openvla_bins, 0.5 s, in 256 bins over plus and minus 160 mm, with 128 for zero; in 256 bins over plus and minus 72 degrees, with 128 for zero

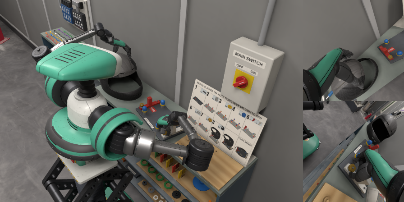R 73 174 1473, 13 69 71, -72 -43 55, 15, tips 11 26 125, 16 66 125, 7 45 63, -11 43 56, -22 42 51. L -182 -256 1585, -1 78 62, -86 32 -41, 96, tips 15 12 123, 21 -106 124, 4 -106 125, -13 -107 122, -28 -104 102. Base. Camera 1095, 0 -78 -62

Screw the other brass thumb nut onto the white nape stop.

128 128 128 128 127 127 49 130 126 128 127 130 128 127 127 136 128 126 134 128 126 131 128 128 128 128 128 128 255 128 128 128 128 128 128 128 128 128 128 128 128 128 128 128 128 128 128
